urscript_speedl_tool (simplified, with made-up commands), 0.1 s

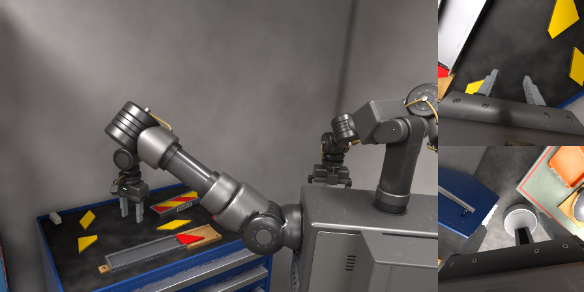R 392 602 1131, 0 100 0, 99 0 -11, 110. L -260 638 1050, 0 100 0, -86 0 51, 54. Base. Camera 1657, 1 35 94, 100 -3 0

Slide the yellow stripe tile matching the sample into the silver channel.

right: speedl(in_tool([0.000, 0.000, 0.000, 0.00, 0.00, 0.00]), a=5)
right: rq_move(0)
left: speedl(in_tool([0.035, 0.279, 0.009, 0.01, 0.02, -0.64]), a=5)
left: rq_move(130)
set_base([0.000, 0.000, 0.00])
